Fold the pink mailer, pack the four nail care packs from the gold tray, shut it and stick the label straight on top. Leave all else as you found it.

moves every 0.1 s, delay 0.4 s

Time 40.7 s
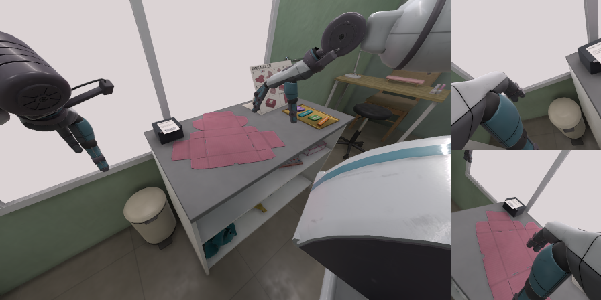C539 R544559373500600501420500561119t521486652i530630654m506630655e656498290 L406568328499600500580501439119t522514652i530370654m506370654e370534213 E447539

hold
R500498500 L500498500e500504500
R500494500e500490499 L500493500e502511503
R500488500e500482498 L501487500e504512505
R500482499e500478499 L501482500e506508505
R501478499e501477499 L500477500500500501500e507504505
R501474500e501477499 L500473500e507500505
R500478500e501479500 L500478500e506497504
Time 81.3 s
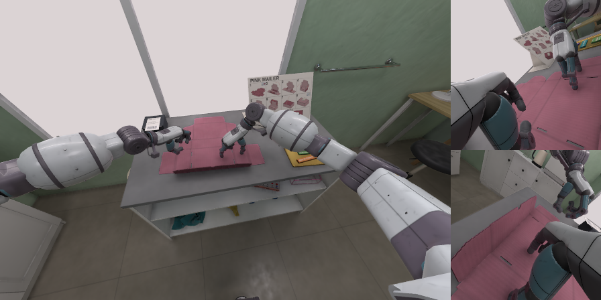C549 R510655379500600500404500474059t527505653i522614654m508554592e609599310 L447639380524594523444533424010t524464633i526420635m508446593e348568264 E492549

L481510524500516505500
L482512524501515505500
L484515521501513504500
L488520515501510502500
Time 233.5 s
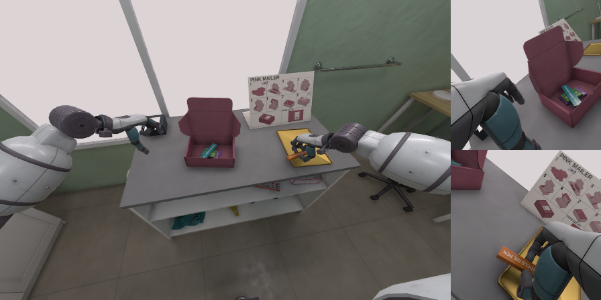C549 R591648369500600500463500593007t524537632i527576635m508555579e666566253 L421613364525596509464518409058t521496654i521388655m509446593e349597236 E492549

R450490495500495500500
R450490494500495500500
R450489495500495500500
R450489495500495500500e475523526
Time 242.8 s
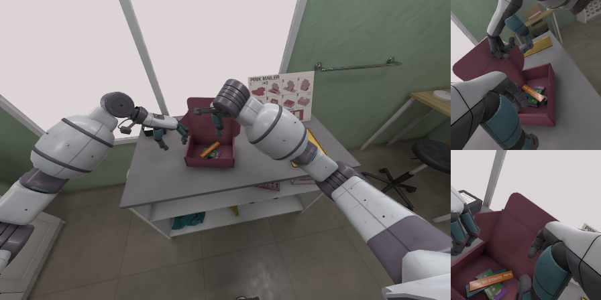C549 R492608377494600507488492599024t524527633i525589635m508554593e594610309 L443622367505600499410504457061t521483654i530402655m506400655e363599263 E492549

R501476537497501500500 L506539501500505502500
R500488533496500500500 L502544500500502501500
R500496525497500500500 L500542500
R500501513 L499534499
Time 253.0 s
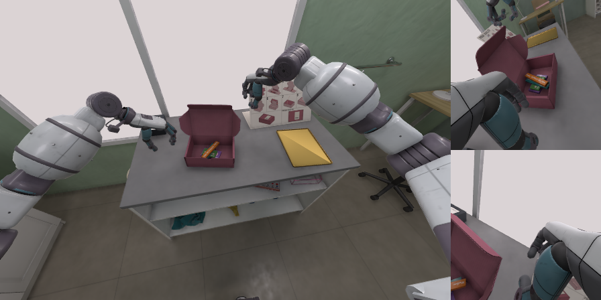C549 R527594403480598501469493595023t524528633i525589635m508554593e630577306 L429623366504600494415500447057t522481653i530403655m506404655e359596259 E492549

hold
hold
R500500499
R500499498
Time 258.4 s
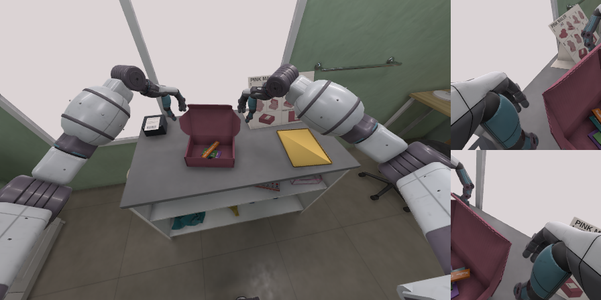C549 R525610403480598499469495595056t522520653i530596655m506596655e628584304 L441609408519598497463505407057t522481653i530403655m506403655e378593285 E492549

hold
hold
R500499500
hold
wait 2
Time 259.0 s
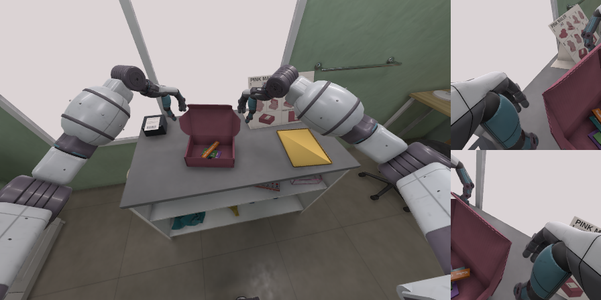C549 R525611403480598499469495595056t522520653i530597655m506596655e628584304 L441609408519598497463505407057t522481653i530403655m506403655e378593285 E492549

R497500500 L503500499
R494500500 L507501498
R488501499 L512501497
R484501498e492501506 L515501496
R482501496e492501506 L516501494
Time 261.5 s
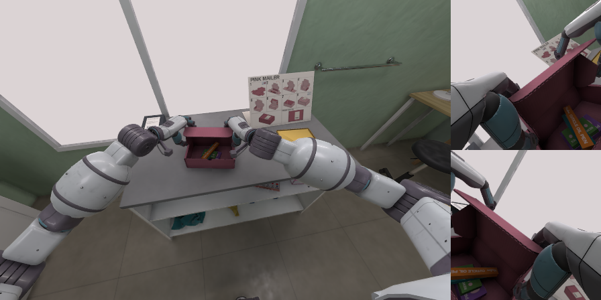C549 R508624375482586547469449580057t522519654i530597655m506597655e632605284 L456623377521586546463550422057t521480653i530403655m506403655e368618243 E492549

R500504500501500500500 Lt501500500
hold
hold
Ri500498500 Li500503500
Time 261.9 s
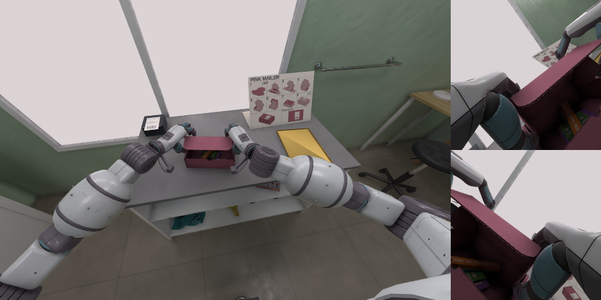C549 R508629373482581555468442575057t522519653i530598655m506597655e632609278 L455627375522581554463558427058t522481653i530402655m506403655e369622236 E492549

R500500500t500501501e501497502
R503498499499500503500e506494499 Lt500499500
R506495497497499506500i499498500e511492494 Li500503499
R510491494495498510500e516488490
R512486493493499512500
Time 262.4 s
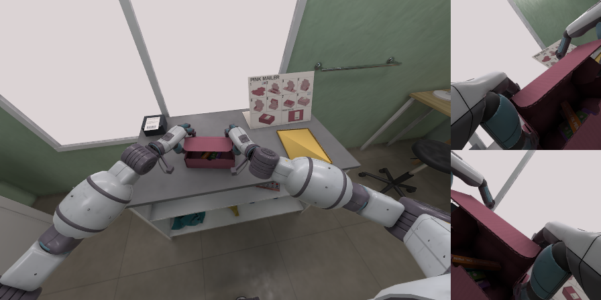C549 R508629373482581556468442575058t522519653i530597655m506597655e632610277 L455628375522581554463558427058t522481653i530402655m506403655e369622235 E492549

R510481492491501508500i500501500 Lt500499500i500503500
R506476493489504502500i501501500
R501471493487507496500 Li500504500
R499470494485508493500e486484536
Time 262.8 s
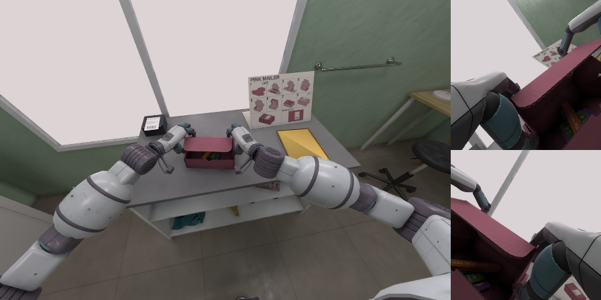C549 R510628371474581552472442577056t521519654i529596655m506597655e636607275 L455628375522581554463558427057t522481653i530403654m506403655e369622235 E492549

R497472494485508491500e479487541
R494477494485508491500e471492542
R485487496485509492500e459500543
R477495499485510492500
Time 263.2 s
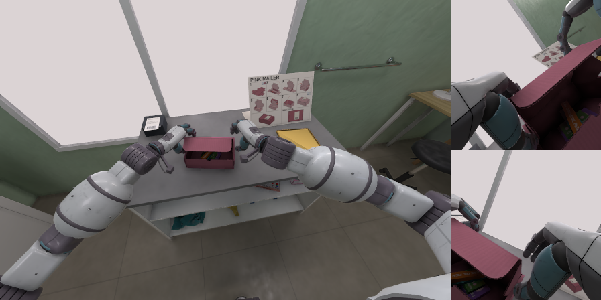C549 R513618368472587541480453586056t521520654i530596655m506597655e639600279 L455628375521581554463558427057t521481653i530403654m506403655e369623235 E492549

R472502500485510492500
R468506500486509492500
R464508499489508494500 L500501500
R461509499493506496500e448505525
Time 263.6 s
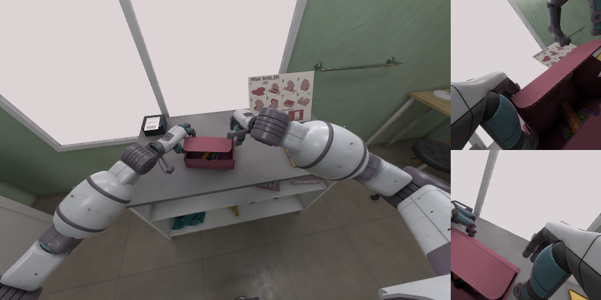C549 R510608365486596523488475596056t521520654i530596655m506597655e627597296 L455628375521581554463558427057t521481653i530403654m506403655e369623235 E492549

R464511498497503497500
R471511498 Li499504500
R483509499500500500500 Lt500498500
R492506500
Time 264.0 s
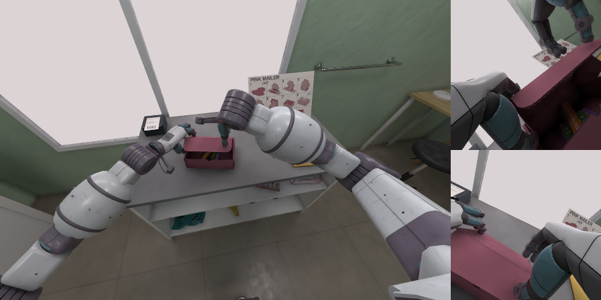C549 R498611363497600504500496600056t522520654i530596655m506597655e603600311 L455628375521581554463558427057t521481653i530403654m506403655e369623235 E492549

R498504501 Lt501498500
Rt500499500
Rt500500499 Li500503500
hold
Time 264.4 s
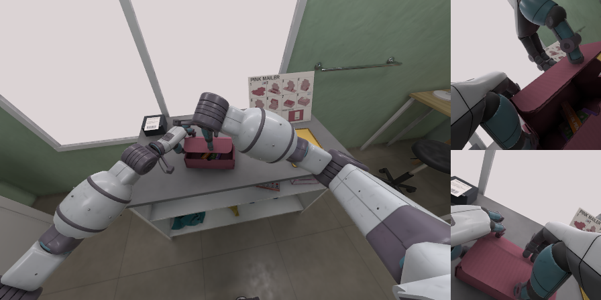C549 R486615363500600501503499600056t521520654i530596655m506597655e590602316 L455628375522581554463558427057t521481653i530404655m506403655e369623235 E492549

hold
Rt501500500 L498499501498501498500
L496496501496502495500i500502500
L493492501493504493500t501498500
Rm499500499 L491489502491506491500i501501500e471461514
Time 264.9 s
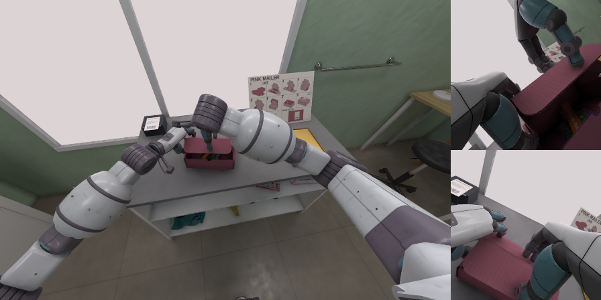C549 R485616363500600501503499600057t521519653i530596655m506597655e590603316 L455628375522581554463558427057t521481653i529404655m506403655e369622235 E492549

L492488506490508493500i500499500e471455521
L494490510490510497500i500498500
L498493515491511502500t500501500
Rt501501501m501500501 L501495519492512506500
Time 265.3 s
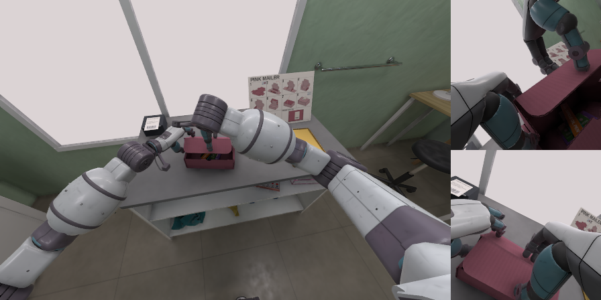C549 R485616363500600502503498600057t521519653i530596655m506597655e590603315 L454627375528583549464556425055t521481653i529406655m506403655e364617237 E492549

L503496520492513509500i500499500
L503495521493514510500
Rm500499500 L503495520493514509500
Rt501500500 L504496520493513509500
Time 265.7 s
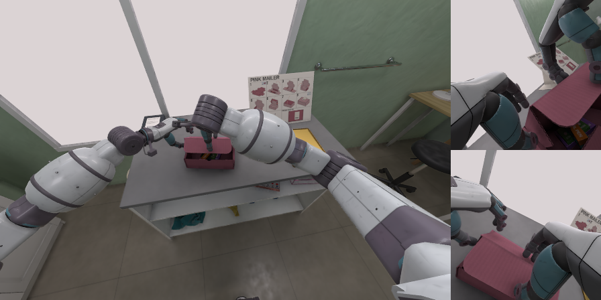C549 R485616363500600502503498600057t521519653i530596655m505597654e590603316 L452623380537588530454546424055t522480653i530404655m506403655e356597252 E492549

L508499519494514509500
L513501517496514509500
L519505515498515508500
Rt501500499m500499500 L524508514500516507500e528493534
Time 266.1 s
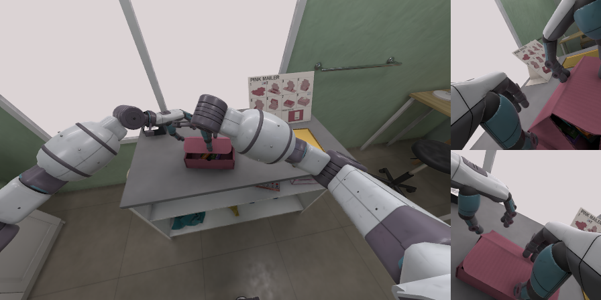C549 R485616363500600502503498600057t521520654i530596655m506597655e590603316 L453621387530594516436532430056t522480653i530404655m506403655e360592265 E492549

L527510513500516507500
L527510513500516507500
L528510513501516507500
L528510513501516507500
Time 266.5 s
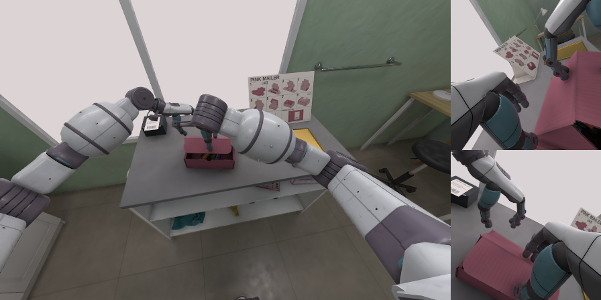C549 R485616363500600502503498600057t521519654i530596655m506597655e590603316 L458622394520598504419519445056t522480653i530404655m506403655e371589282 E492549

L527511512501515506500
Rm500498500 L525513511500515506500
Rt500501501 L520521507500512505500
L514528503501508504500
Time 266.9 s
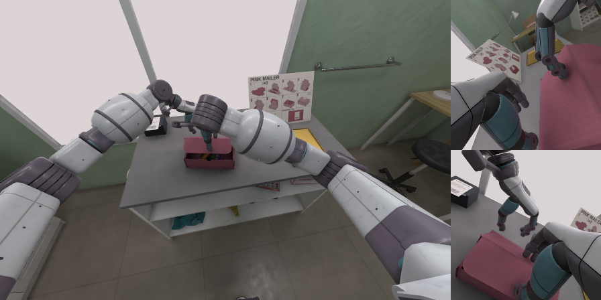C549 R485616363500600502503498600057t522519653i530596655m506597655e590603316 L470627399510599501406510467056t522480653i530404655m506403655e385586295 E492549

L506529497e508508500
Rm500499499 L502523493e499508496
Rt499501500 L499515493500500500500
L499507495
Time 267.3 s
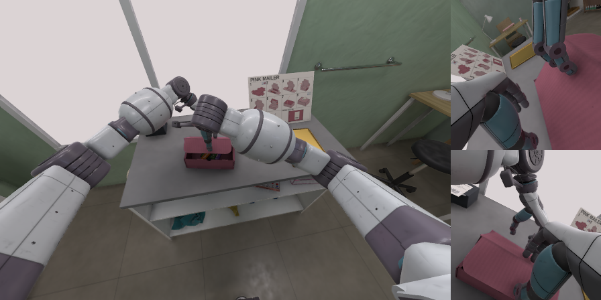C549 R485616363500600502503498600057t522519653i530596655m506597655e590603315 L480633403502600499401502488056t522480653i530403655m506403655e401585306 E492549

L500501498
Rm500500501
hold
Rt500501499
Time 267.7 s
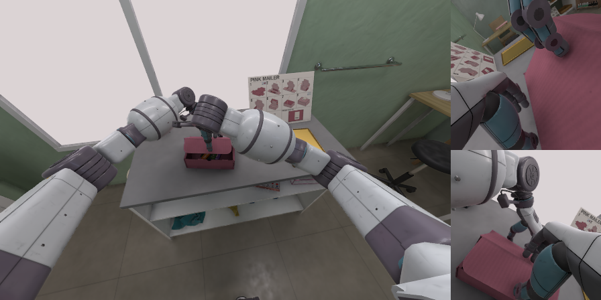C549 R485616363500600501503499600057t522519654i530596655m506596654e590603316 L482644402500600500400500491056t522480653i530403655m506403655e403588305 E492549

hold
Rm500501500
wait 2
L501499500
hold
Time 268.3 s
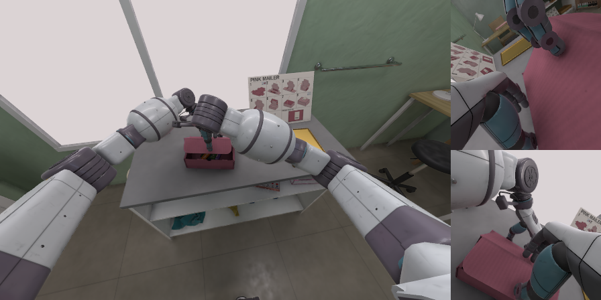C549 R485616363500600502503498600056t521520653i530596655m506596655e590603316 L481644401500600500400500491056t522480653i530403655m506403655e402588305 E492549

Rm500499500 L500500500
Rt500500501
R500502500501500500500 L500501499
R500504500503500500500 L501501498
R500507500506500500500 L501501497
R500511501509501500500 L500500497
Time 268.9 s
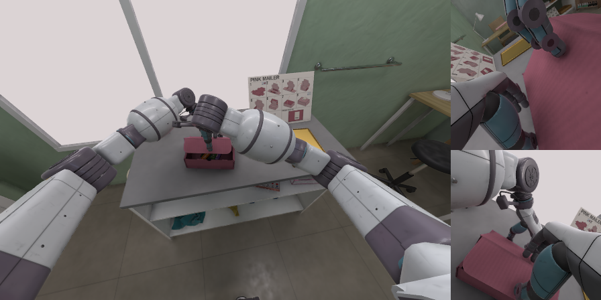C549 R485616363500600501503499600056t521520653i530596655m506597655e590603316 L482644401500600500400500491056t522480653i530403655m506403655e402588305 E492549

R500513502509501500500 L500500498
R500512504507500500500 L500501499
R501511507t500501499m500500499
R501510510500501500500
